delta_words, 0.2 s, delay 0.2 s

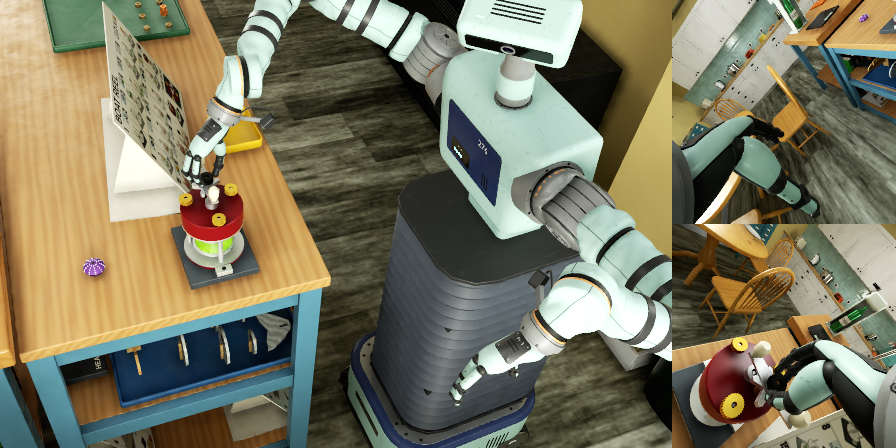R -166 997 1046, 1 100 0, -74 1 -67, 23, tips 14 23 104, 21 59 105, 4 58 105. L 289 939 583, 0 100 0, 91 0 40, 81, tips 13 10 103, 18 -89 104, 3 -90 105. Base. Camera 1188, 6 73 68, 100 -8 0

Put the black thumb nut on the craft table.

R left 1 up 1 near 2 cw 54 tipleft 1 open 1t499499501i499498500m501498500 L left 1 near 1 B500500500
